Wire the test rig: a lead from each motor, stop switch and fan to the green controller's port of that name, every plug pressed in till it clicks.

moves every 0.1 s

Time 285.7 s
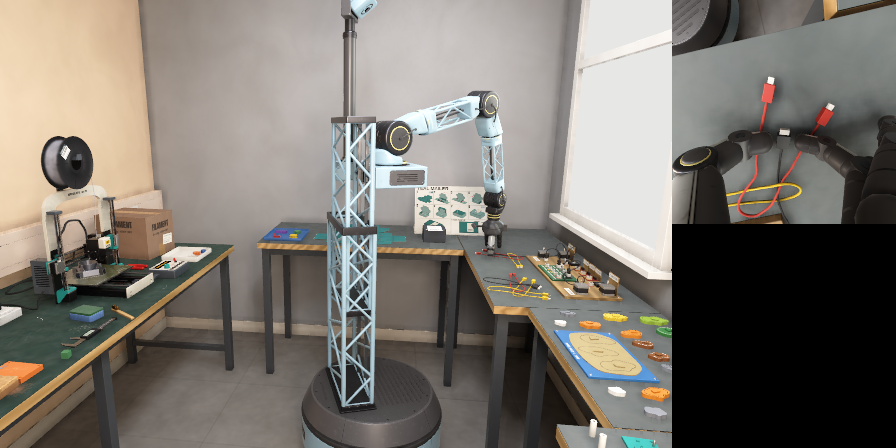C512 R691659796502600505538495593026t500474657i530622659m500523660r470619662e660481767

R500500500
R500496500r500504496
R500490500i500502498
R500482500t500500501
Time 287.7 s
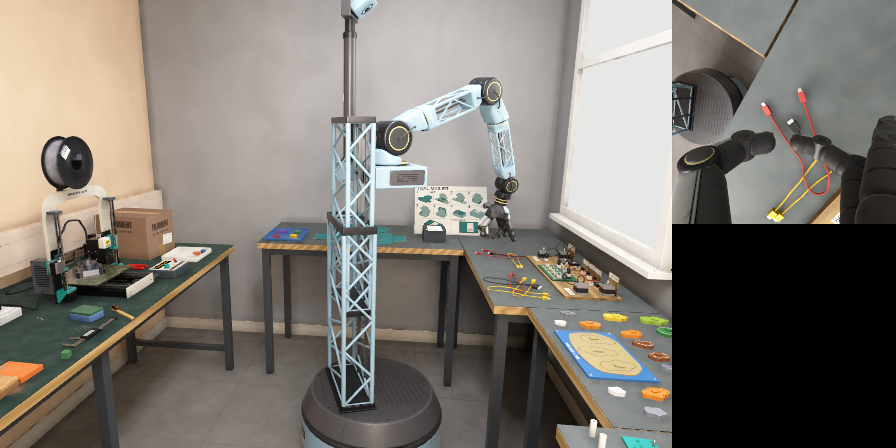C512 R688639796480597511593515533016t500478657i530621660m500517659r470622659e659468759

R494494500494533509500r500502498
R493495500493534508500i500503497
R492496500492533508500m500501500r500502498
R492498500491533507500
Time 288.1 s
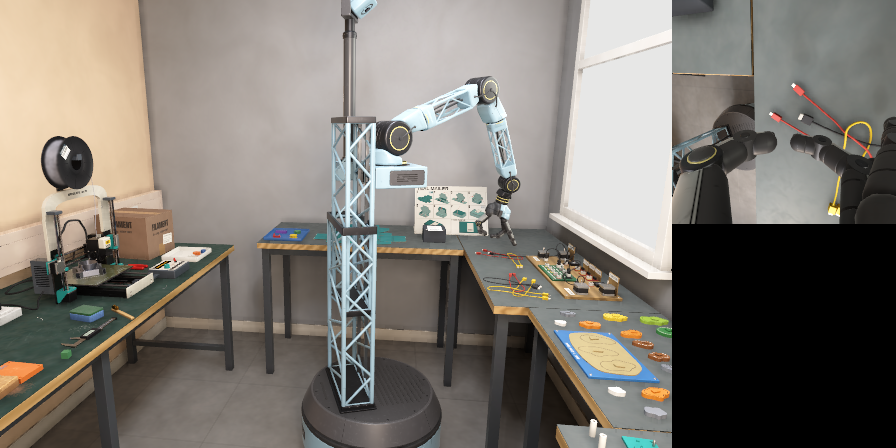C512 R686637796474596512594528481015t500479658i530625657m500518660r470622659e656467764

R491500500491533506500
R491502500491533505500
R491503500490534504500
R492504500489534502500
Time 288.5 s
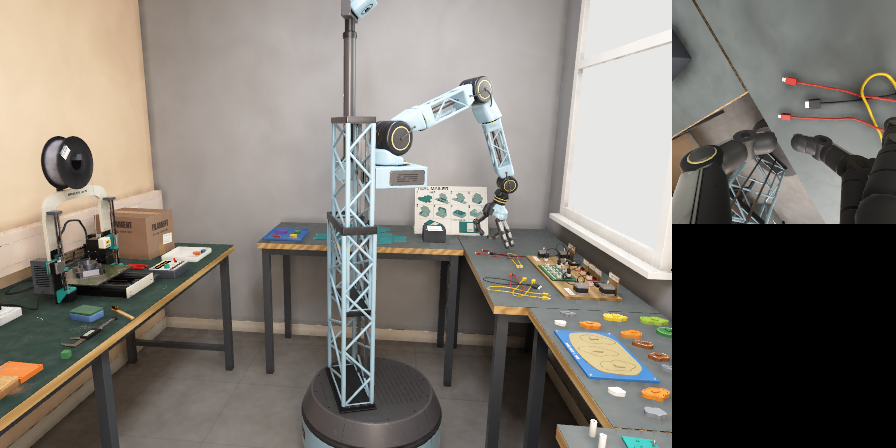C512 R682637796473595512570528434016t500479658i530625657m500519660r470623659e652467771

R492505500489533501500
R493506500490533500500
R495507500490533499500
R495508500490534498500
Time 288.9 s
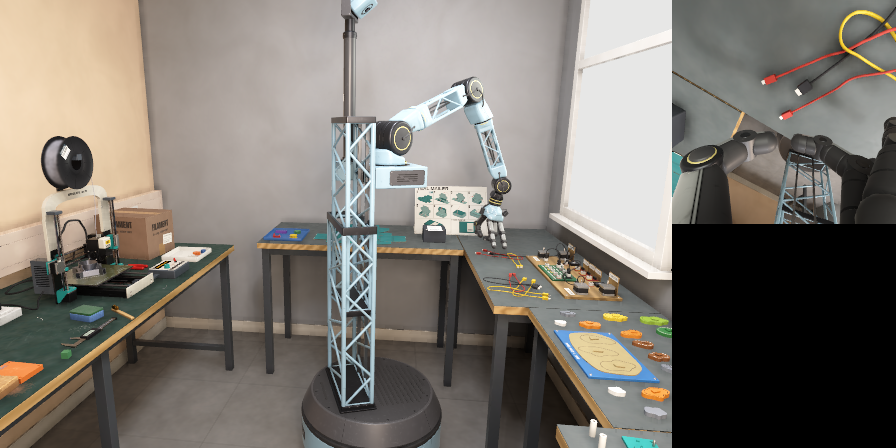C512 R679640796478597509528516405016t500479658i530625657m500519660r470623659e645468782

R494509501491534497500e479506529
R495509501491534495500e477505529
R494510501492533494500e477506528
R495511501493532493500e479507525
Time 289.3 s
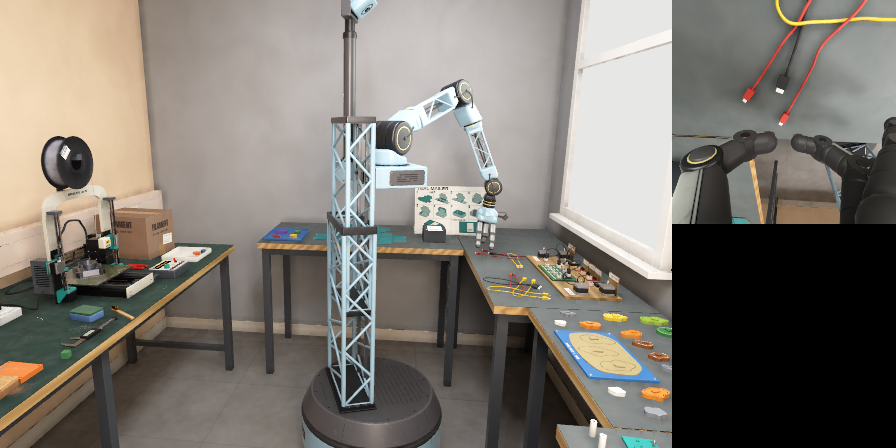C512 R677644796488599506478503402016t500479658i530625657m500519660r470623659e636470793

R496513500493530492500
R498515500495523493500
R499515500497514495500
R500510499499506498500
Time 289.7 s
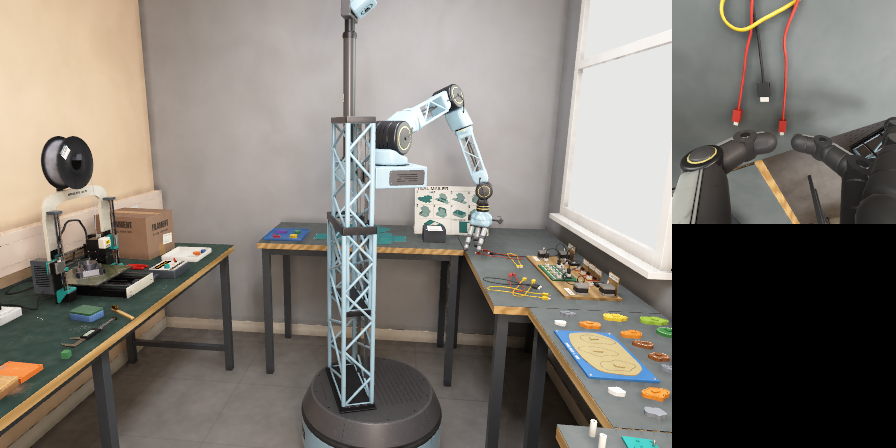C512 R676650796498600500446500416016t500479658i530625657m500519660r470623659e630475801

R500503500500502499500
hold
hold
R499511501
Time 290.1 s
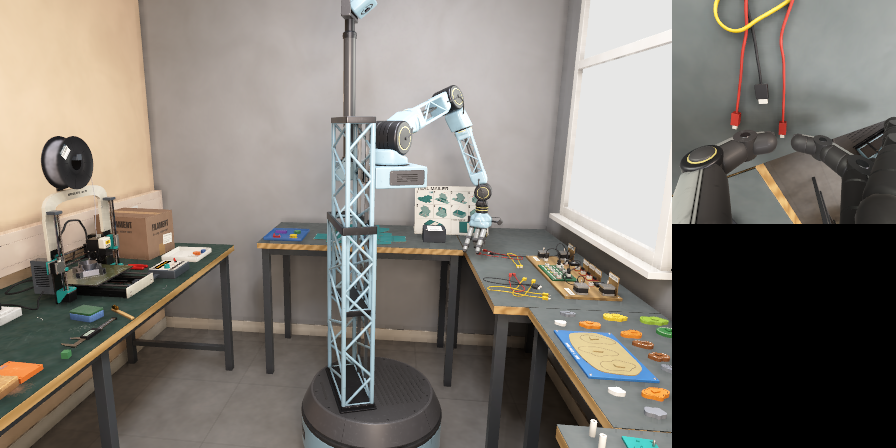C512 R676651796499600500444500417016t500479658i530625657m500519660r470623659e630475801

R498522502501500501500
R498524502
R500517501
R499509500
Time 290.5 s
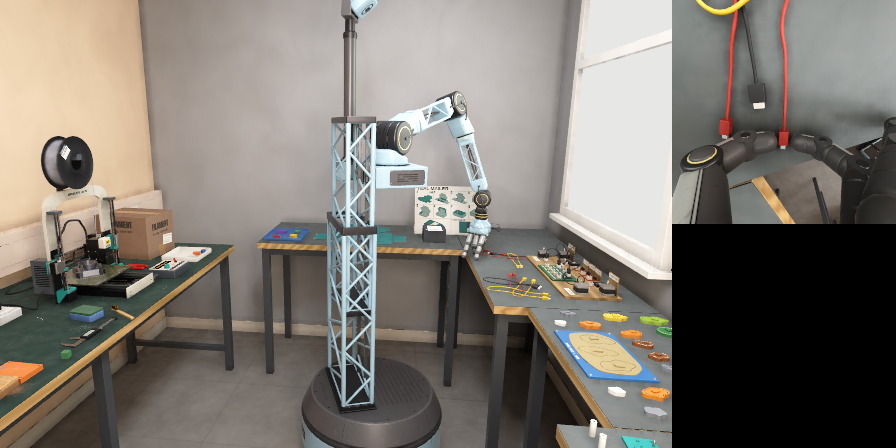C512 R675660797498600501444500417015t500480658i530625657m500519660r470623659e634482801

hold
Rt500503501m500497501r500502498
Rt500504501m500496501
Rm500496501
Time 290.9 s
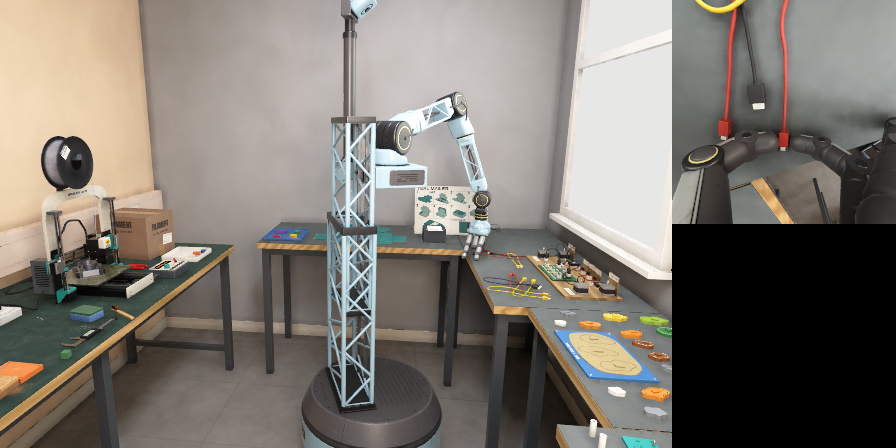C512 R675660797499600501444500417011t500482658i530625657m500516659r470622659e634482801

Rt500504500m500496500
Rt500500499i500499501m500498499
Rt500502498i500495505m500494497r500499500
Rt500505497i500493506m500490495r500496504
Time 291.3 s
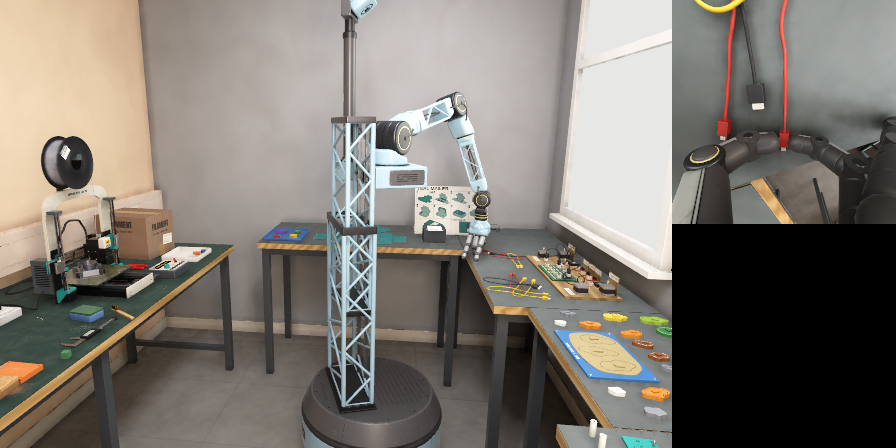C512 R675660797499600501444500417007t500483657i530623658m500514659r470619662e634483801

Rt500506497i500493506m500490495r500493506
Rt500506497i500493506m500490495r500493505
Ri500492506m500490496r500493505
Rt500506498r500493504
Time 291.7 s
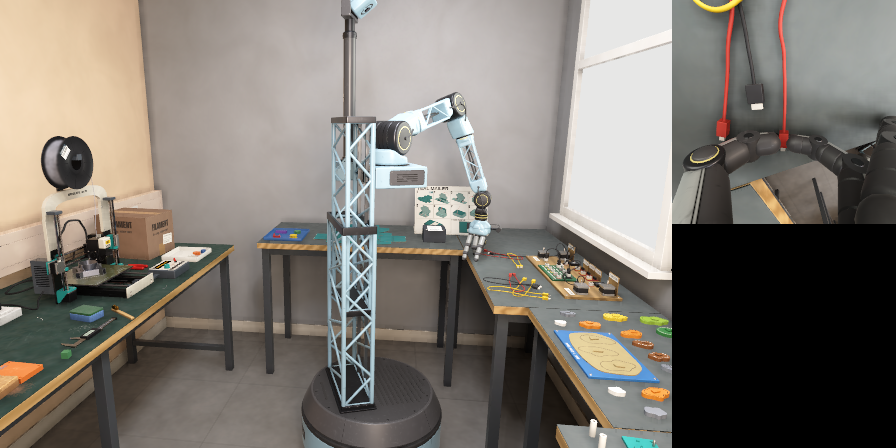C512 R675660797498600501444499417006t500484656i530622660m500513659r470611668e634483801

Ri500492506r500493504
R501500501501500500500t500507497r500493504
R501496501i500492506m500490495r500492505
R501489501
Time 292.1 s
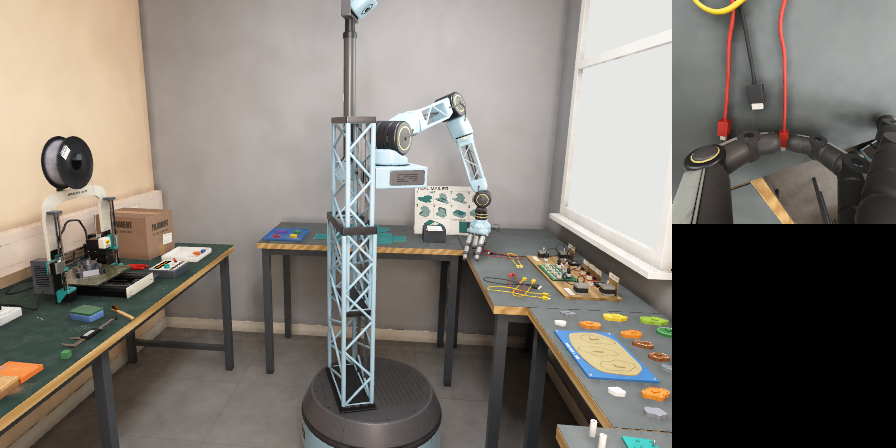C512 R675659797498600500444499417006t500484657i530617663m500513659r470602673e633483802

R500480500i500492506r500495502
R500481500i500492505r500498501
R499490500i500492505r500498500
Ri500492505r500497501
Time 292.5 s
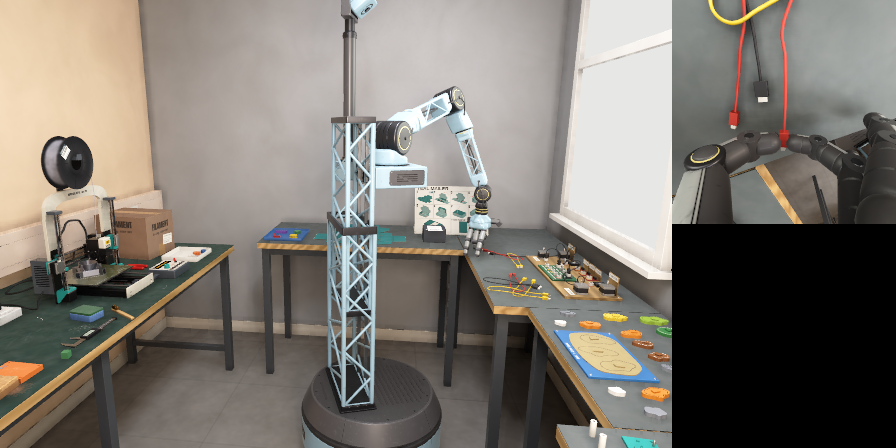C512 R675653797498600501444500417006t500484657i530607670m500513659r470597675e631477801

Ri500492505
Rt500506497i500492505r500498501
R501496492500498499500i500493504
R503489480499494497500
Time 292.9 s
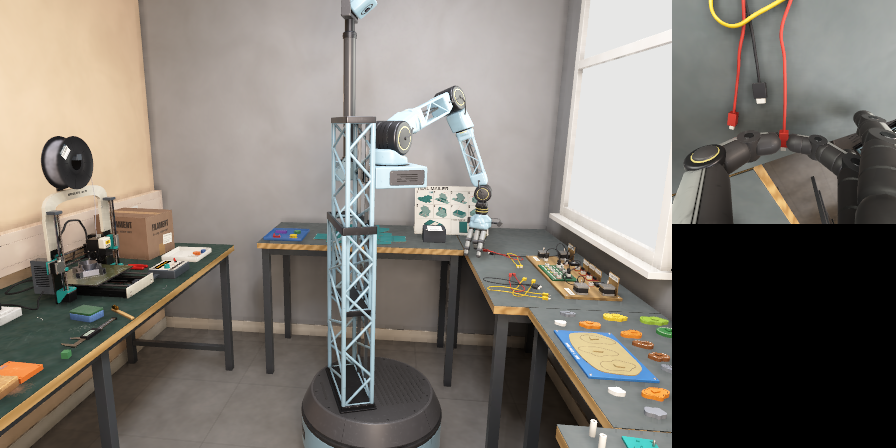C512 R676652795499600501446500416006t500484657i530598675m500513659r470595676e632476800

R505481467498489495500
R506476459496484494500
R507475456495480493500
R507476456494479492500
